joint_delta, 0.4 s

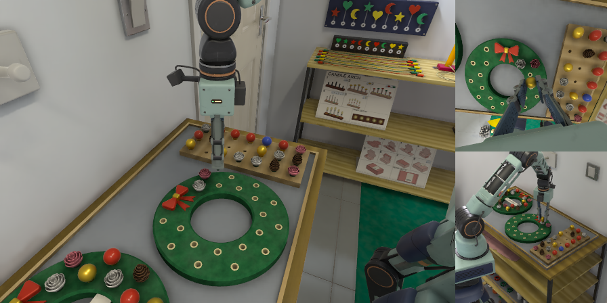R joints -6 44 32 96 -30 48 9, 494 252 117, 1 0 -100, 66 -75 1, 24. Torso joints 423. Base. Camera 174 592 471, 53 -61 -59, -75 -66 1

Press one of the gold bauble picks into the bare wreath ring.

R495501497499505502507490 T501 B500500500
